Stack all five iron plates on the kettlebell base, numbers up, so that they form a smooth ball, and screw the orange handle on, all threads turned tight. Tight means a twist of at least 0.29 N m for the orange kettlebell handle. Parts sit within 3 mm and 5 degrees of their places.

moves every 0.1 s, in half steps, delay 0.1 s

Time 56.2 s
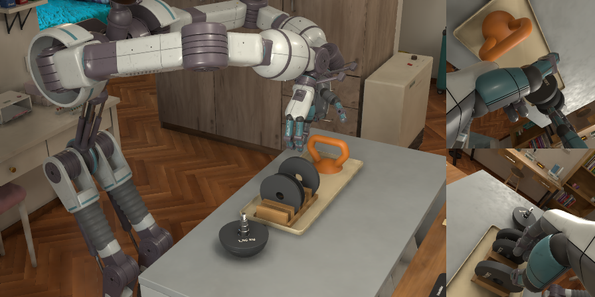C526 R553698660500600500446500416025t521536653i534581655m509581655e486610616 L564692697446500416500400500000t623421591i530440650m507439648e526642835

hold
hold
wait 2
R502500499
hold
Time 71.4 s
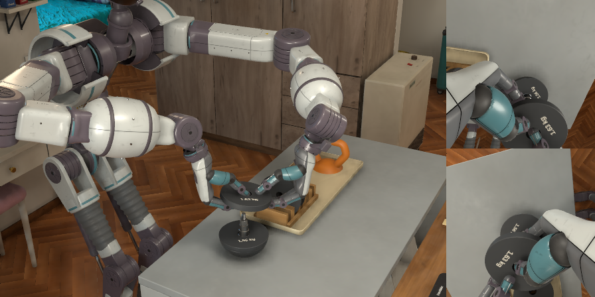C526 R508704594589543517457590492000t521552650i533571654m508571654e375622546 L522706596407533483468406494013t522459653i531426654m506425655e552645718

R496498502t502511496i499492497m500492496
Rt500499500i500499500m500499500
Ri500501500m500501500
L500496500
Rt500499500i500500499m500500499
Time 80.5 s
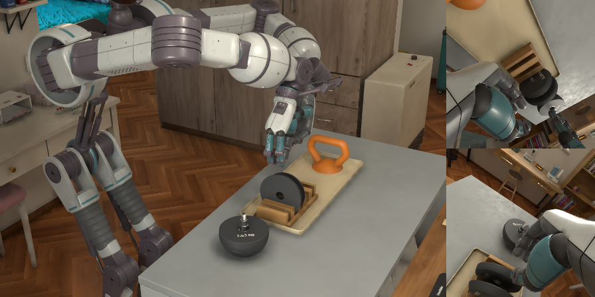C526 R537698635500600500446500416021t521537653i534579654m509578654e471600596 L547695670446500416500400500022t522463653i529421655m506421655e536644822

hold
hold
hold
Lt509493501i500508500m500508500
Lt513482497i501513497m500513495
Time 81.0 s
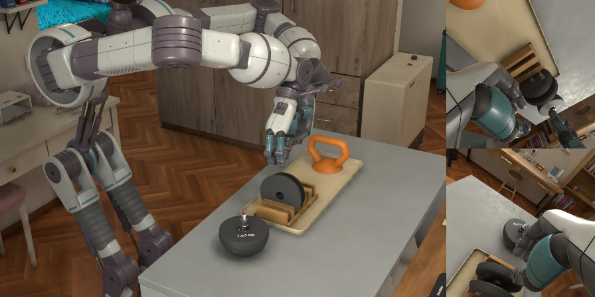C526 R537698635500600500446500416021t521537653i534579654m509578654e471600596 L546695670446500416500400500020t523462654i529422655m506422655e536643822

Lt513481496i500514496m500514494
Lt511486496i500513495m501512494
Lt509493497
Lt508494498
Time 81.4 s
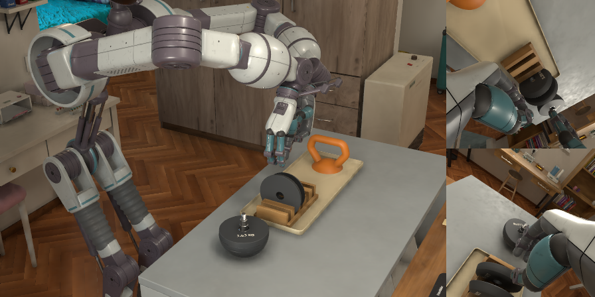C526 R537698635500600500446500416021t521537653i534579654m509578654e471600596 L546695670446500416500400500000t538449652i530434652m506438648e536643822

Lt507494498
Lt505495498
Lt505496498
Lt504497498
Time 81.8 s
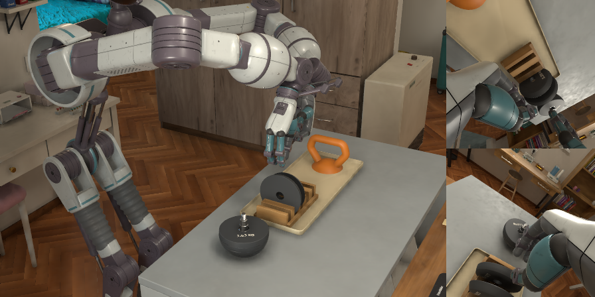C526 R537698635500600500446500416021t521537653i534579654m509578654e471600596 L546695670446500416500400500000t546446650i530437651m507439648e536643822

Lt504497498
Lt503498498
Lt503499499
R500506500e502496504 Lt503500499
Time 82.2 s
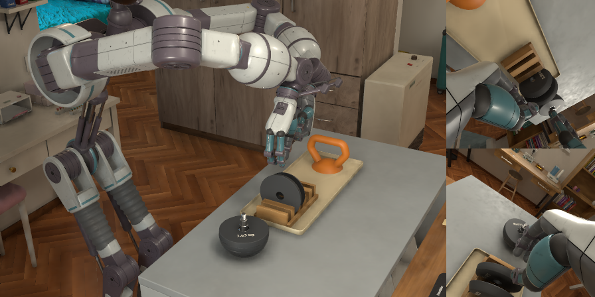C526 R537698635500600500446500416021t521537653i534579654m509578654e471600596 L546695670446500416500400500000t550443648i530440650m507439648e536643822

R500518500 Lt503500500
R501536502 Lt503500500
R501556502 Lt503500500
R501562502 L502500499t503500499
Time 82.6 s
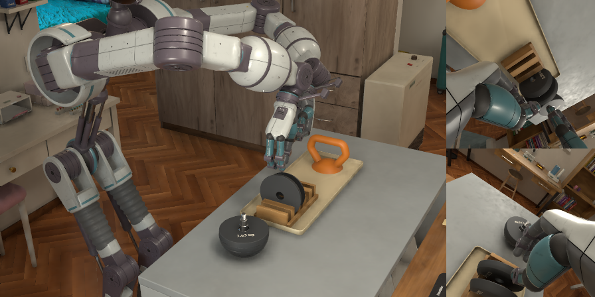C526 R537704635500600500446500416021t521537653i534579654m509578654e472603596 L546696670446500416500400500000t554444648i530440650m507439648e536643822

R500556500 Lt503500499
R500542500 Lt503500499
R498532501 Lt503500499
R498522501 Lt503500499
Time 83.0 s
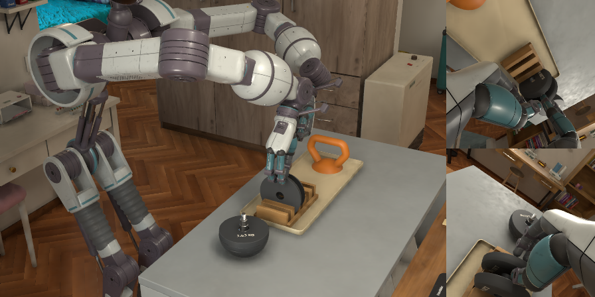C526 R537713635500600500446500416021t521537653i534579654m509578654e474608597 L547695669446500416500400500000t557443647i530440650m507439648e536643822

Lt503500499
Rm501500501 Lt503500499
Rt500498501 Lt503500499
R501502502 Lt503500499
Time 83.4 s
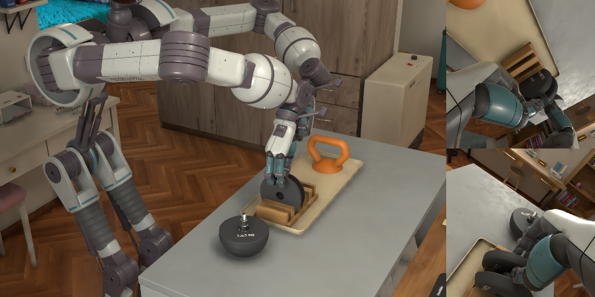C526 R537715635500600500446500416019t522539653i534579654m509579655e475610596 L546695669446500416500400500000t561443646i530440650m507439648e536643822

Rm500498500 Lt503500499
Ri500496500m500495499 Lt503500499
Rt500498500m500494499 Lt503500499
Ri500496500m500495500 Lt503500499
Ri500496500m500496500 Lt503500499
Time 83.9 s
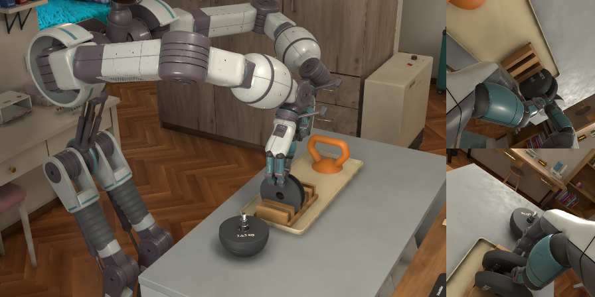C526 R537715635500600500446500416015t522539653i534575654m509574654e475610596 L546695669446500416500400500000t565443644i530440650m507439648e536643822

Ri500496500m500501500 Lt503499499
Ri500496500 Lt503499499
Rt500500501i500501500m499499500 Lt503499499
Rt501512497i499495498m499493498 Lt503500499
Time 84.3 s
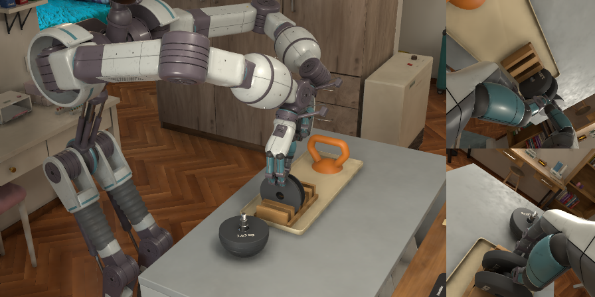C526 R537715635500600500446500416014t522539653i534572655m509574654e475610596 L546695669446500416500400500000t569442643i530440650m507439648e536643822

Rt502523492i498490496m499487495 Lt503500499
Rt503531488i497485494m499484492 Lt503500499
Ri497485494 Lt503500499
Ri497484494m498484492 Lt503500499
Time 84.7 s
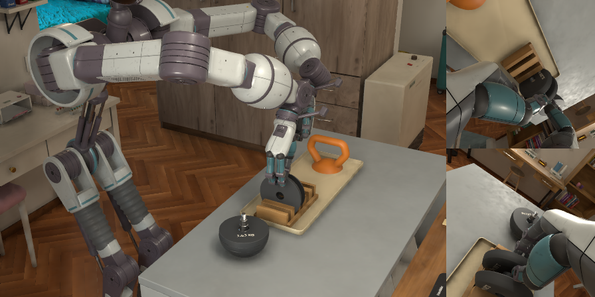C526 R537715635500600500446500416010t522542652i534572654m509572654e475610597 L547695670446500416500400500000t572442642i530440650m507439648e536643822

Lt503500499
Lt503500499
Lt503499499
R500498500 Lt503499499
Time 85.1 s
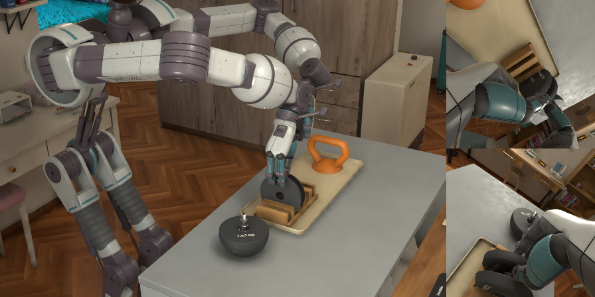C526 R537715635500600500446500416010t521542652i533572654m508572654e475610597 L547695669446500416500400500000t577442640i530440650m507439648e536643822

R500494500 Lt503499499
R501486502 Lt503500498
R501478502 Lt503500498
R501466502 Lt503500498
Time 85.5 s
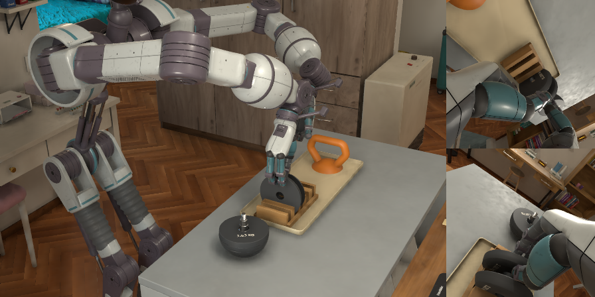C526 R537715635499600500446500416010t521541653i533572654m508572654e475610597 L547696669446500416500400500000t580441639i530440650m507439648e536643822

R500452500e492468502 Lt503499498
R498438501 Lt503499498
R499416503 Lt503499498
R501418502t503515494i498489496m500491496 Lt503499499
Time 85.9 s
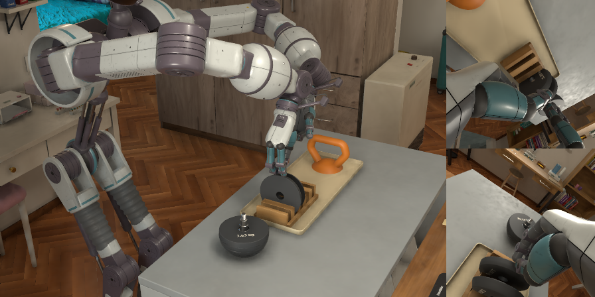C526 R537705635500600500446500416000t522556648i533567653m508564651e473605596 L546695669446500416500400500000t584441636i530440650m507439648e536643822

R502410499m500491497 Lt503499499
R498400496t499489505i501503502m501504504e471442497 L497502495t503499498
R490388494t499492505i501500502m501501503e467436498 L491500484t503499498
R475392491t499494504i501499501e459436492 L478500469t503500498
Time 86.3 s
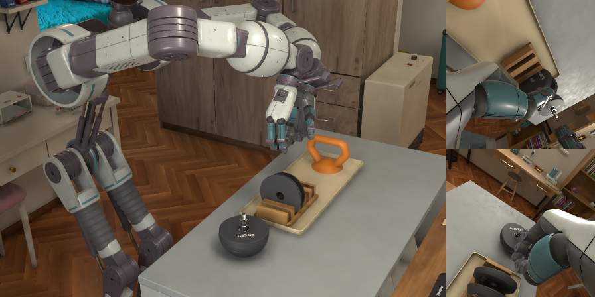C526 R537685635500600500446500416000t522553650i533568654m509564653e468595596 L546695669446500416500400500000t587439635i530440650m507439648e536644822

R469420489t499500502i500496500m500499501 L473502462t503500498
R482458492t500504499m499498499 L481500474t503500498
Rt502517494i498492497m499492496 Lt503499498
Rt503528488i497487494m498487493 L504500500t503499498
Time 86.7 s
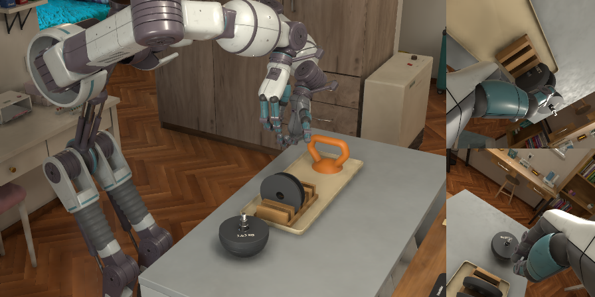C526 R532672634500600500446500416000t521551653i533564654m509564654e461585594 L542696663446500416500400500000t592439632i530440649m507439648e539644818

Lt503499498
Rt502518493i498492497m499492496 Lt503499498
Rt501509496i499496498m501496498 Lt503499498
Rt501503499i500499500m500499500 Lt503499498
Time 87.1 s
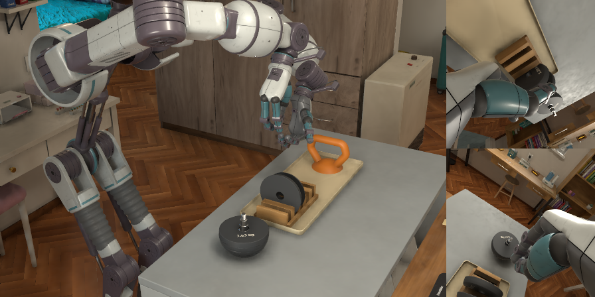C526 R532672634500600500446500416000t521554652i534563654m508562653e462585594 L543696663446500416500400500000t595438630i530440649m507439648e539644818

R498502501500496500500t500493502i501508503m501509503 L503500505t502499498
R496506505500492500500t499465505i504533506m501535506 L509502516t502499498
R490514510497484499500t498448503i502551503m501560503 L516500530t502499497
R484522516496476500500t500443498i500555497m500557499 L523500542t504499496
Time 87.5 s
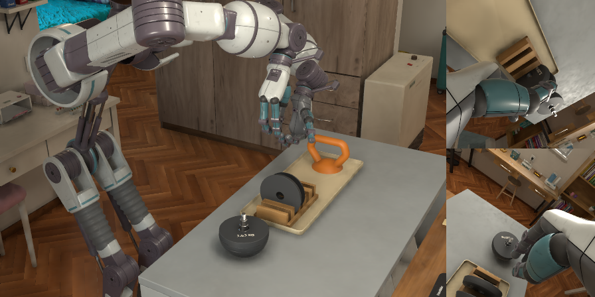C526 R531673634500600500451500413049t520525657i537593660m509594660e461585594 L544696666446500416500400500000t598436627i530440649m507439648e538644820

R477528520495468498500t501461494 L523500542t508498493
R473530522495462498500t501480495i497519495m500515496 L517500532t510496490
R473532522495460498500i498506498 L510498518t511495488
R473534522495460498500m500501499 Lt510494488
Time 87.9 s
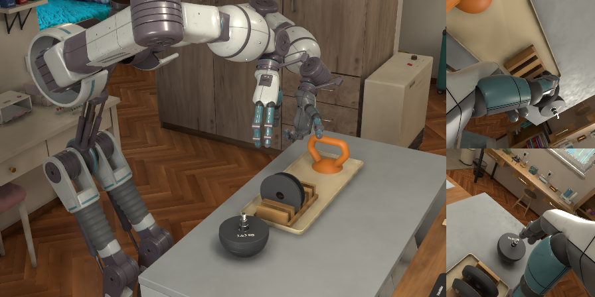C526 R527679638501600496471496404119t521487652i535629654m509630655e461585593 L548696673446500416500400500000t607433618i530440649m507439648e535644824

R473534522495460498500 Lt509494487
R473534522496460497500e494496497 Lt508494487
R472532524497462499500 Lt507494486
R472532524496462500500 L500500500t506494487
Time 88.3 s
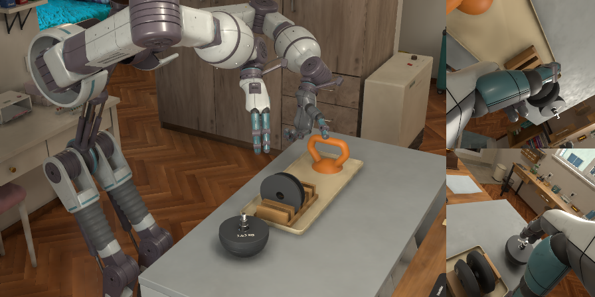C526 R521686643504600493502493400119t521486651i534630654m509631655e459585592 L548695673446500416500400500000t620425600i530440649m507439648e535644824

R471534523495460498500
R473534522495460498500
R473534522496460497500
R472534520495462498500
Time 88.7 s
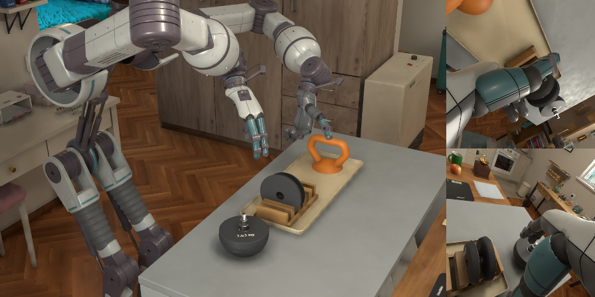C526 R516693647507599490529489405119t521486651i534630654m509631655e460585591 L548696673446500416500400500000t623421591i530440649m507439648e535644824

R470534521495462498500
R471534523495462498500e503500501
R471534523497460499500
R473534522496460497500
